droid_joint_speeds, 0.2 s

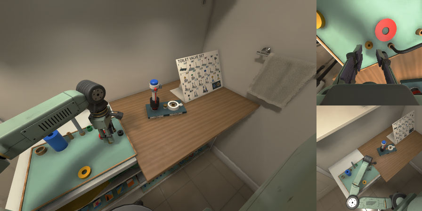R joints -56 100 82 119 77 93 55, 645 -30 867, 0 0 -100, 88 -47 0, 36. Torso joints 604. Base. Camera 228 -44 1343, 65 -40 -64, -52 -85 0

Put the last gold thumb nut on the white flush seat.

[-0.01, -0.01, 0.01, 0.00, 0.01, -0.01, 0.01, 0.70, 0.000, 0.000, 0.000, 0.00]
